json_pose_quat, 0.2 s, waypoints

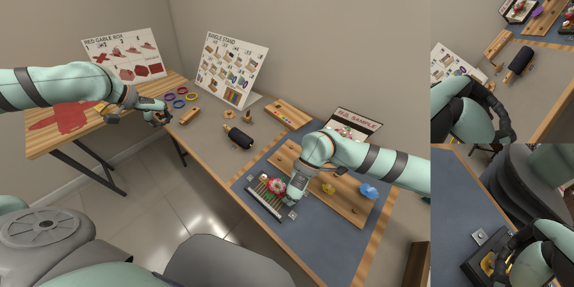R 369 -121 824, 0 0 -100, -94 35 0, 0, tips 14 31 88, 17 41 88, 5 37 61. L 421 317 992, 0 0 -100, -76 65 0, 0, tips 15 -33 90, 16 -42 91, 6 -37 57. Base. Camera 160 29 1316, 57 24 -79, 32 -94 -6
{"right": {"position": [0.369, -0.121, 0.824], "rotation": [0.001, -0.570, 0.822, -0.001], "gripper": 0.000, "thumb": [0.014, 0.031, 0.088], "index": [0.017, 0.041, 0.088], "middle": [0.005, 0.037, 0.061]}, "left": {"position": [0.421, 0.317, 0.992], "rotation": [0.001, 0.420, -0.908, 0.000], "gripper": 0.000, "thumb": [0.015, -0.033, 0.090], "index": [0.016, -0.042, 0.091], "middle": [0.006, -0.037, 0.057]}, "base": [0.000, 0.000, 0.000]}

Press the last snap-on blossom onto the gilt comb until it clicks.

{"right": {"position": [0.368, -0.122, 0.817], "rotation": [0.001, -0.571, 0.821, 0.000], "thumb": [0.015, 0.033, 0.089], "index": [0.017, 0.040, 0.089], "middle": [0.005, 0.037, 0.060]}, "left": {"thumb": [0.015, -0.034, 0.089], "index": [0.017, -0.040, 0.090]}}
